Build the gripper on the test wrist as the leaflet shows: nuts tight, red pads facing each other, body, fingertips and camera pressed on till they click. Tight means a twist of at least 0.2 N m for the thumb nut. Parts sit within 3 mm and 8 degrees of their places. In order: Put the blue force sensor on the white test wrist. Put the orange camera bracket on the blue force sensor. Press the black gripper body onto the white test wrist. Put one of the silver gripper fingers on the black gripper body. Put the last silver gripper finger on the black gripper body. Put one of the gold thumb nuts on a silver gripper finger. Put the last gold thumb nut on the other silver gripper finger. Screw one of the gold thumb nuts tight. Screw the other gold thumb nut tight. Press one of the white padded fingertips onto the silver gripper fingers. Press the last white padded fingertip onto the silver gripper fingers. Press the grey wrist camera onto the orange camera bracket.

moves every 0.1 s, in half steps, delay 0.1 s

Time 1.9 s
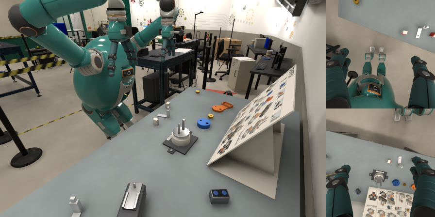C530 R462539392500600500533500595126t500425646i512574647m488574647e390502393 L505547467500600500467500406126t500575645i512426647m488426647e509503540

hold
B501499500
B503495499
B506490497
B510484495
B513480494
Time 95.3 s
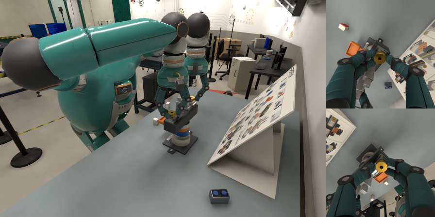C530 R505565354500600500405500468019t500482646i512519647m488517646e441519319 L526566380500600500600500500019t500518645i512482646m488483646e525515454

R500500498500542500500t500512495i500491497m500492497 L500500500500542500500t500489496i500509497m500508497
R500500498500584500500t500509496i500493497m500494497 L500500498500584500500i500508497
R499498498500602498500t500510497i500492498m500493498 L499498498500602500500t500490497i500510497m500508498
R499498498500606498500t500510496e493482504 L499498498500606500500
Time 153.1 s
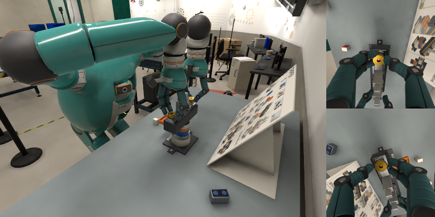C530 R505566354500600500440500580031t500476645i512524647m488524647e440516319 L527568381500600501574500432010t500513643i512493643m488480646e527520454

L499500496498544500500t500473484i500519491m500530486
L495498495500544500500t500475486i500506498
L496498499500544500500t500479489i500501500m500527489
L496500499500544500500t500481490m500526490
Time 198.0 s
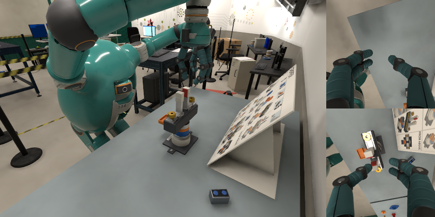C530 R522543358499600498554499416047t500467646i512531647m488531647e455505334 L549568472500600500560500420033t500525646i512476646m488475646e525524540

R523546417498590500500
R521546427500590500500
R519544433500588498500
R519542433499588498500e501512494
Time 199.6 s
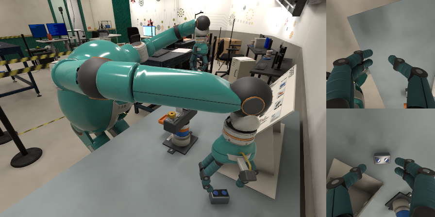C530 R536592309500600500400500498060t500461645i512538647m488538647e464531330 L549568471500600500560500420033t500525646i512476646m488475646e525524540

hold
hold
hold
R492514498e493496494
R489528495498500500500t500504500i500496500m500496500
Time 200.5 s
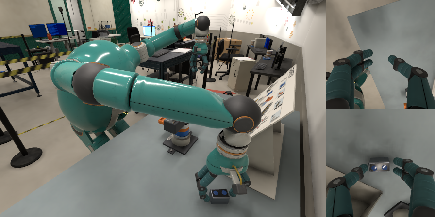C530 R534600308500600500400500499051t500465645i512533647m488534647e462533328 L549568471500600500560500420033t500525646i512476646m488475646e525524540

Rt500505500i500495500m500495500
Rt500505500i500494500m500495500
Rt500500499i500499500m500495500
Rt500505499i500496499m500496499
Rt500515496i500489497m500490497
Rt500524493i500483495m500484496
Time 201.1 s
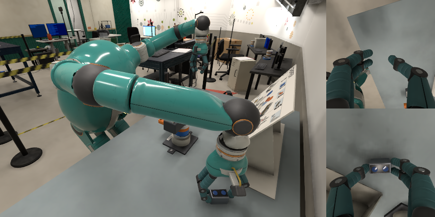C530 R534601308500600500400500499041t500470645i512528647m488528646e462533328 L549568471500600500560500420033t500525646i512476646m488475646e525524540

Rt500525491i500482494m500483495
Ri500481495m500482495
R500496502t500524492m500481495
R497476505
R491450510i500480494
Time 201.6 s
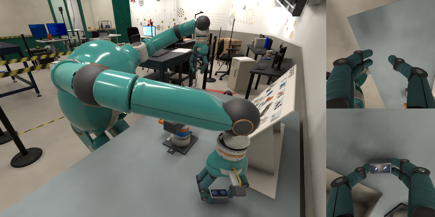C530 R534600309500600500400500499040t500471645i512528647m488528646e462532327 L549568471500600500560500420033t500525646i512476646m488475646e525524540

R487418517
R482396520
R480382524
R479380526
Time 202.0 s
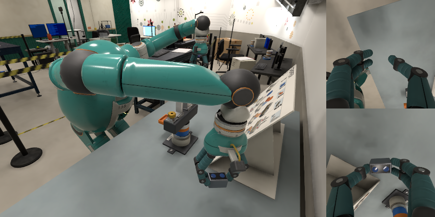C530 R531581312500600499400500499040t500471645i512528647m488528646e456521327 L549568471500600500560500420033t500525646i512476646m488475646e525524540

R479378528
R481380526e486444521
R481390524
R484404521
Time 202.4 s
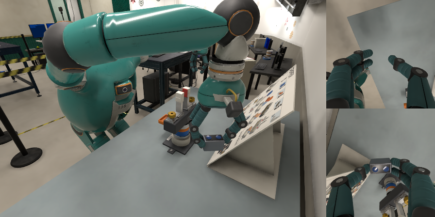C530 R526555318501600499400501499040t500471645i512528647m488528646e453509330 L549568471500600500560500420033t500525646i512476646m488475646e525524540

R488428515
R491450510
R495474505
hold
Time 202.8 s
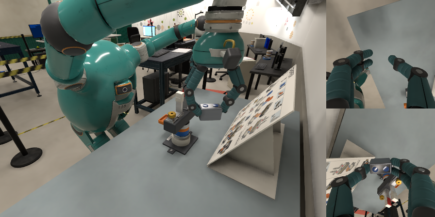C530 R523540321500600500400500498040t500471645i512528647m488528646e453505333 L549568472500600500560500420033t500525646i512476646m488475646e525524540

hold
hold
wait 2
B500503500
B498507500
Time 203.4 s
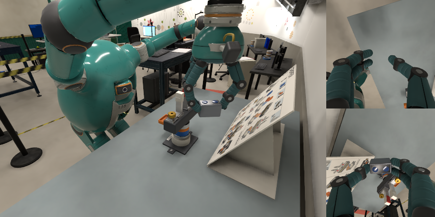C530 R523541321500600500400500498040t500471645i512528647m488528646e454505334 L549568472500600500560500420033t500525646i512476646m488475646e525524541

B497512500
B496516500
B495520500
B494525500
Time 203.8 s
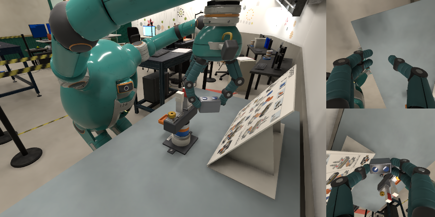C530 R525541328500600500400500498040t500471645i512528647m488528646e455505340 L550568478500600500560500420033t500525646i512476646m488475646e526524547

B493528500
B492531499
B491534499
B491536500
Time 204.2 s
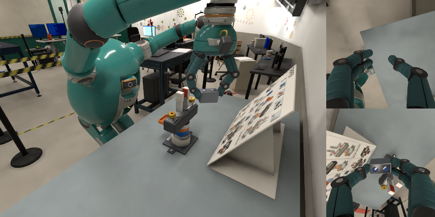C530 R528541343500600500400500499040t500471645i512528647m488528646e457505354 L553568494500600500560500420033t500525646i512476646m488475646e529524561

B491536500
B491537500
B491537499
B491536499
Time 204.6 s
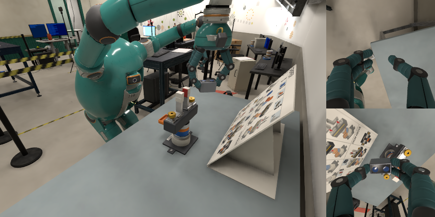C530 R531541357500600500400500499040t500471645i512528647m488528646e461505370 L556568508500600500560500420033t500525646i512476646m488475646e533524577

B491535500
B492533500
B493531500
B493528500
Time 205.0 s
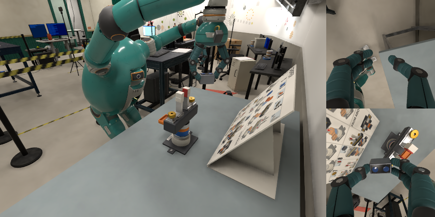C530 R534540372500600500400500499040t500471645i512528647m488528646e464505385 L560568523500600500560500420033t500525646i512476646m488475646e536524591

B494524500
B495520499
B496516499
B497511500
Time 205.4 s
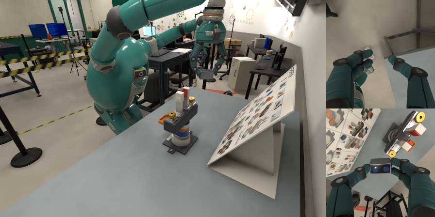C530 R536540381500600500400500499040t500471645i512528647m488528646e466505394 L562568532500600500560500420033t500525646i512476646m488475646e538524601

B498506500
hold
hold
hold
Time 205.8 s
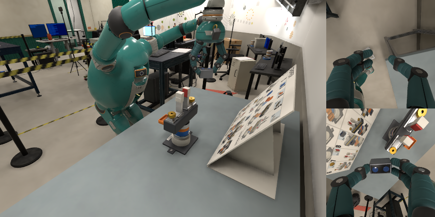C530 R536541383500600500400500499040t500471645i512528647m488528646e466505395 L562568533500600500560500420033t500525646i512476646m488475646e538524602

hold
hold
R486510515500514500500
R470524529500532500500
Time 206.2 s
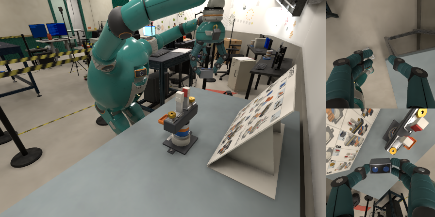C530 R535541384500600500400500503040t500471645i512528647m488528646e464505394 L562568533500600500560500420033t500525646i512476646m488475646e538524602

R454534544500556500500
R445542552500578500500
R444544552500588500500
R445542544500590500500e445496480
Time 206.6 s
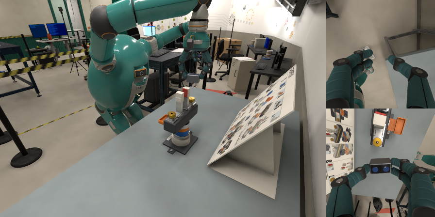C530 R524550394500600499415500552040t500471645i512528647m488528646e451504387 L562568533500600500560500420033t500525646i512476646m488475646e538524602

R447544528500590500500e448494485
R448546511502590500500
R451546492502592500500
R454546472500592500500
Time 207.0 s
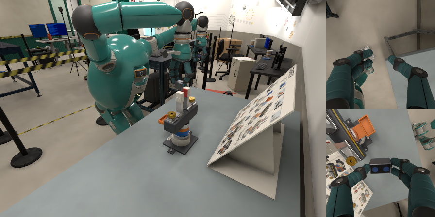C530 R511561396499600499475500597040t500471645i512528647m488528646e440505383 L562568533500600500560500420033t500525646i512476646m488475646e538524602

R460544455500590500500
R465542444500588500500e459518483
R464544437502586500500e462518486
R467542436500576500500e463530482
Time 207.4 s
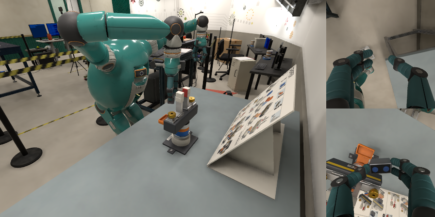C530 R504570386499600501532500595040t500471645i512528647m488528646e431509379 L562568533500600500560500420033t500525646i512476646m488475646e538524602

R473534446500556502500
R479522460500536502500
R490512481500516500500
R497504495498504500500
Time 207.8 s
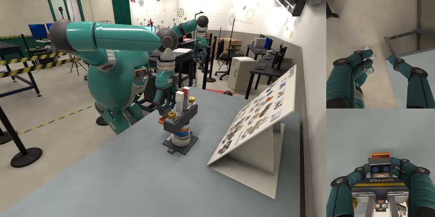C530 R500575377499600501559500581040t500471645i512528647m488528646e426513377 L562568533500600500560500420033t500525646i512476646m488475646e538524602

hold
R500498500
R500500500
R500504502495500497500
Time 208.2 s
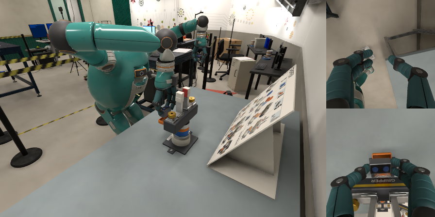C530 R500575377499600500559501581040t500471645i512528647m488528646e426513377 L562568533500600500560500420033t500525646i512476646m488475646e538524602

R499508504491500494500
R500510506489500493500
R500510506489500493500
R500508506491500494500
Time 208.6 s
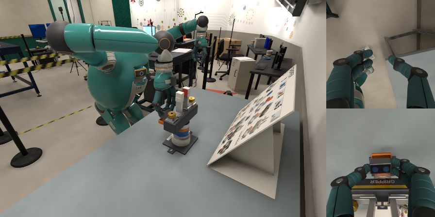C530 R500577378503600493559504581040t500471645i512528647m488528646e424514377 L562568533500600500560500420033t500525646i512476646m488475646e538524602

R500508502
R500508500498500500500
R500506500
R500504502
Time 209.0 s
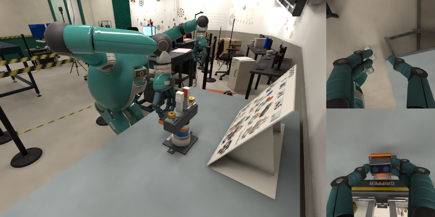C530 R500579378505599490559505581040t500471645i512528647m488528646e423514377 L562568533500600500560500420033t500525646i512476646m488475646e538524602

R499502504
R499502504
R500504502504500501500
R500506498507500504500
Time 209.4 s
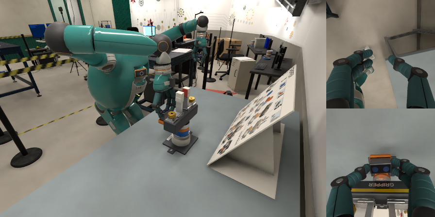C530 R500580379504600491559504581040t500471645i512528647m488528646e423515377 L562568533500600500560500420033t500525646i512476646m488475646e538524602

R503506495511500505500
R503506495513500505500
R501506494511500505500
R501504496507500504500
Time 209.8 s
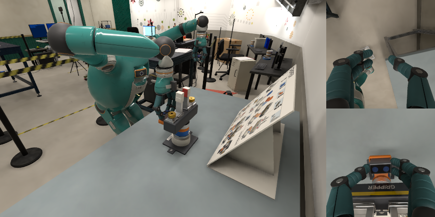C530 R500581378500600500559500581040t500471645i512528647m488528646e426515377 L562568533500600500560500420033t500525646i512476646m488475646e538524602

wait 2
R500500500
hold
Rm500480494
hold
R498502500
hold
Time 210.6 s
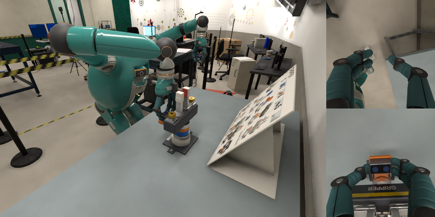C530 R500582378500600501559499581040t500471645i512528647m488528646e426515376 L562568533500600500560500420033t500525646i512476646m488475646e538524602

hold
hold
R500504500t500527490i500477492m500477492
R500508500t500531488i500474491m500474491
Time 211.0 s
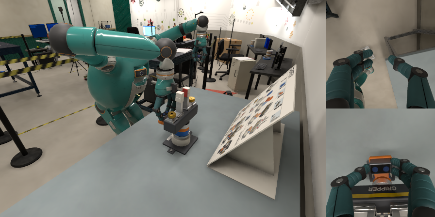C530 R500582378500600501559499581040t500471645i512528646m488528646e426515376 L562568533500600500560500420033t500525646i512476646m488475646e538524602

R500512500t500532487i500473491m500474491
R500516498
R500520498i500474491
R500524498
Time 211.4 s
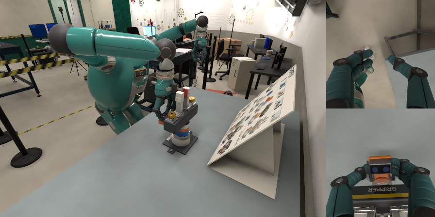C530 R500582378500600501559499581039t500471645i512528646m488528646e426515376 L562568533500600500560500420033t500525646i512476646m488475646e538524602

hold
R500522498
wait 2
R500514498
R500504498
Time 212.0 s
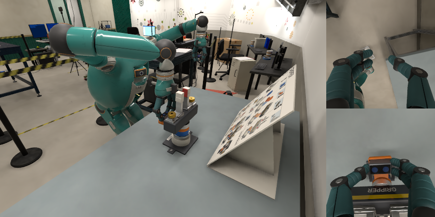C530 R500582378500600501559499581039t500471645i512527646m488527646e426516376 L562568533500600500560500420033t500525646i512476646m488475646e538524602

R500500498
R500496498
R500494498
hold
